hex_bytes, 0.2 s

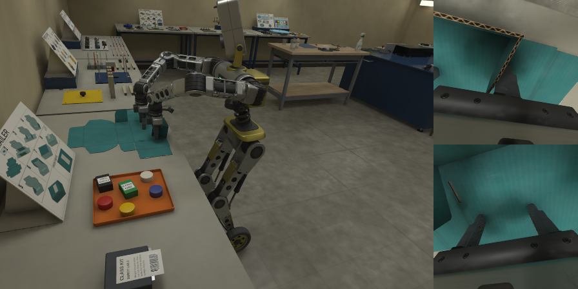R -357 693 1367, -1 100 0, 38 0 -93, 80. L -254 684 1220, 0 100 0, 38 0 -92, 0. Base. Camera 708, 4 50 86, 100 -9 0

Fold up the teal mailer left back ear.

80080080080080080045D7129867DB800800800FF2800800800
